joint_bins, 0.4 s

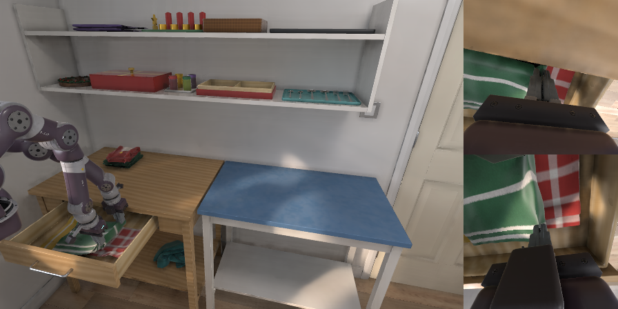R joints -12 49 63 73 -5 -19 2, 362 -117 752, 20 8 -98, 28 -96 -2, 3. L joints -34 86 15 44 -12 29 -121, 499 -79 752, 14 3 -99, 27 -96 1, 7. Torso joints 809. Base. Camera -120 -969 1537, 81 41 -42, 45 -89 1

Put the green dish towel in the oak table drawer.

136 125 137 118 121 131 127 2 125 138 121 118 130 136 128 17 126 128 128 128
